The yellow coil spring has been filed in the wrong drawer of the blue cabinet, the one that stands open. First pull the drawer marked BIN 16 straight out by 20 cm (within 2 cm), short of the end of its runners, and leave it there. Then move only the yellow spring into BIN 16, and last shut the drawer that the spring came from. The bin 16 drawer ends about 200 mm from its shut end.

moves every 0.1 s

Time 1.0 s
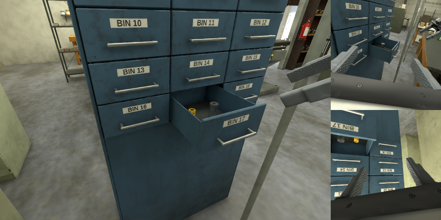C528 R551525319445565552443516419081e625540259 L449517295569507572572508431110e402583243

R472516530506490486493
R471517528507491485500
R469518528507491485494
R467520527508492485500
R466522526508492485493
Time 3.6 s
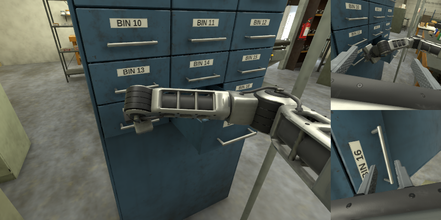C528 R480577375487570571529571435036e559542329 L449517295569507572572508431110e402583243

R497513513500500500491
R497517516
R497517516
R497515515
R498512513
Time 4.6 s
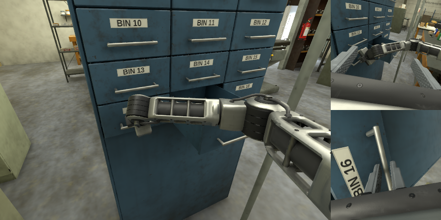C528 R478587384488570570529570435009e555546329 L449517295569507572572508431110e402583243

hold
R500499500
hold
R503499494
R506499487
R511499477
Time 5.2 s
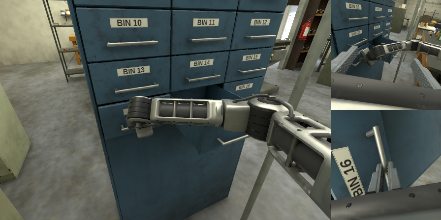C528 R480587380487570571529571435009e557546329 L449517295569507572572508431110e402583242

R514499469
R517499463e518496498
R518499461e519498497
R518499460e517500497
R518499460
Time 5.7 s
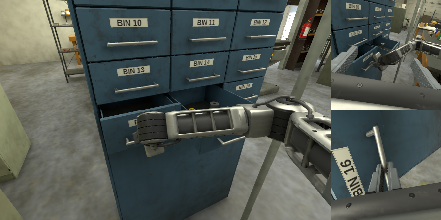C528 R489586361487569571529571436009e567546327 L449516295569507572572508431110e402583243

R518499461
R517499461
R517499463
R515499466
R512499474
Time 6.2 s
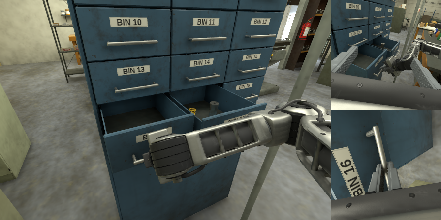C528 R497586341487569571529571436009e572547326 L449516295569507572572508431110e402583243

R508499482
R504499491
hold
hold
R500499499500500500514
hold
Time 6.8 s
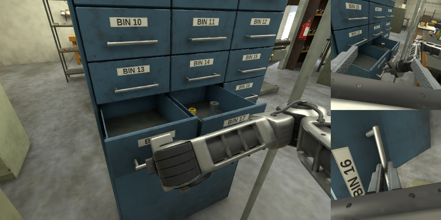C528 R499586338487569571529571436011e573548325 L449516295569507572572508431110e402583243

hold
hold
R500499499
R501493493
R502486488500499499505e496487503
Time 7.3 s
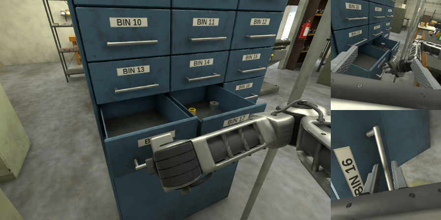C528 R499585337487569571529571436023e572547326 L449516295569507572572508431110e402583243

R502476488500494495500e497471504
R501468491500488492508e502463502
R500464495500483488500
R500463499500479486505
R502464505499478486500
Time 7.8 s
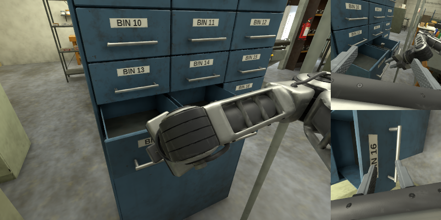C528 R499568333482572567555564446038e575531326 L449517295569507572572508431110e402583243

R505468511499479486504
R510475520500479485500
R515481529501478485504
R520488538500479486500
R523493544500480487504
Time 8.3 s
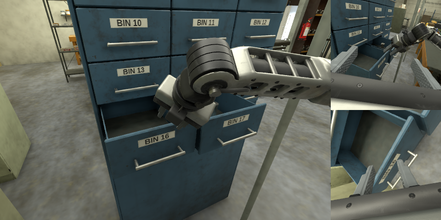C528 R506556345477578558586544475046e589526319 L449517295569507572572508431110e402583243

R524496546501481487500
R525497546501481487503
R525497546500481487500
R525497546500481487505
R524499545501481487500
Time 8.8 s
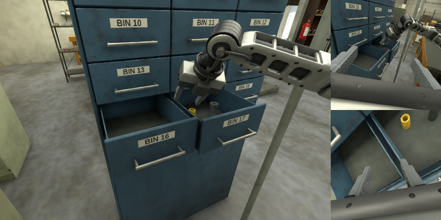C528 R520554371477584549597522508058e595528315 L449517295569507572572508431110e402583243

R523502544501482488500
R522510540501484489500
R519518535501487491500e493501505
R516526530501490493500
R513530526501492494500
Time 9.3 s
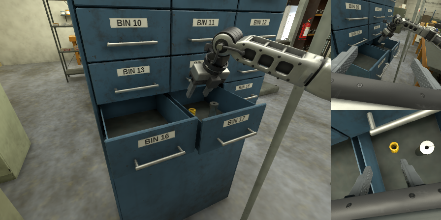C528 R530559390479587544594506533058e592529317 L449517295569507572572508431110e402583243

R510529520500495496500
R507521514500497497500
R504511507501498498500
hold
hold
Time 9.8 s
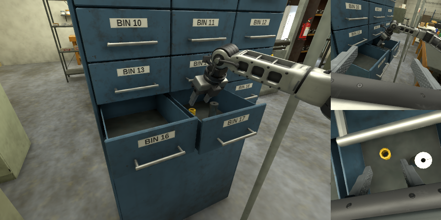C528 R534570398481588543591500541058e590532319 L449517295569507572572508431110e402583243

hold
R498508504
R496518509
R493525512
R493527513
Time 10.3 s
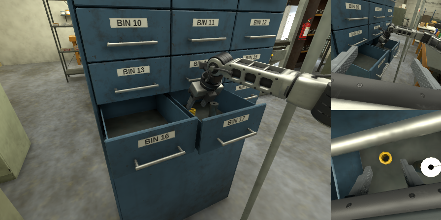C528 R532578402481588543591500541058e587534321 L449517295569507572572508431110e402583243

R494525513
R495522512
R496519510
R496516508
R498509505
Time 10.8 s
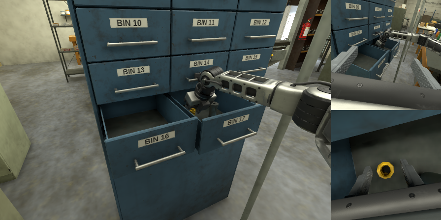C528 R530589408481588543591500541058e580538324 L449517295569507572572508431110e402583243

hold
hold
R500499500500500500460
R500500500500500500460
R500500500500500500460
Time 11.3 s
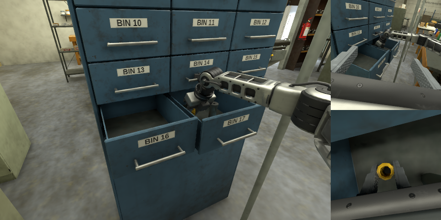C528 R530589408481588543591500541029e580539324 L449517295569507572572508431110e402583243

R500500500500500500490
R500500500500500500490
R500500500500500500490
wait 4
R502491495
R505480489
R507468484
R508460481
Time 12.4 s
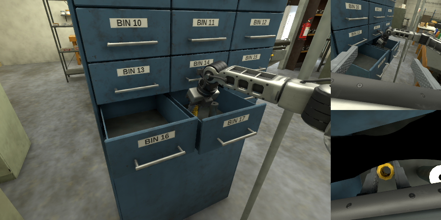C528 R531583405481588543591500541029e585536322 L449517295569507572572508431110e402583243

R508454483
R505451486499501500500
R494452488499504500500e497481500
R484458488500509500500e490479503
R473472484500514500500
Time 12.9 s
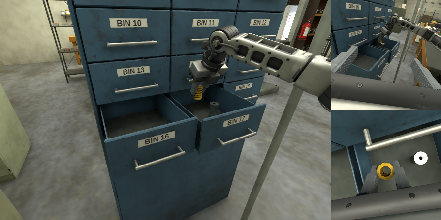C528 R532558396483588544593500536029e587526320 L449517295569507572572508431110e402583243

R467487480500517500500
R464496479500519500500
R464499479500519500500
R464500478500519500500
R464500478500519501500
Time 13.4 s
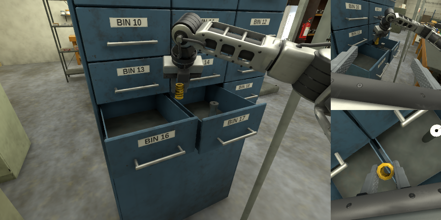C528 R512553384500588547600500500029e573521325 L449516295569507572572508431110e402583243

R464500478500519501500
R465502478500519500500
R467509479500518500500
R471516482500515500500
R483522489500509500500
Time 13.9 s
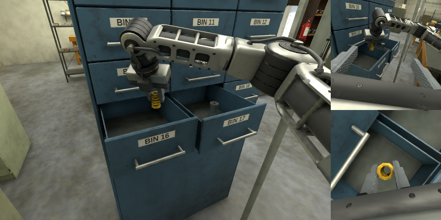C528 R493556373516588545594500467029e553519328 L449516295569507572572508431110e402583243

R494522496
R500514500
hold
R500500500
hold
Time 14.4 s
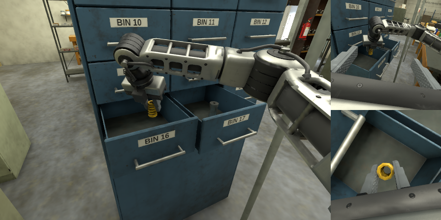C528 R492563372517588544593500464029e552522329 L449516295569507572572508431110e402583243

R500501500
R501509503
R503519507
R505530512
R505536514
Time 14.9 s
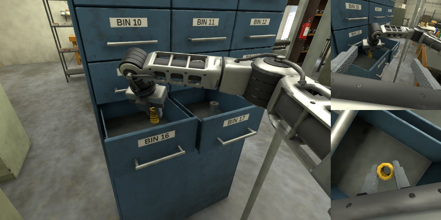C528 R493573376517588544593500464029e552526329 L449516295569507572572508431110e402583243

R504533512
R503525509
R503517507
R503513506
R502512506
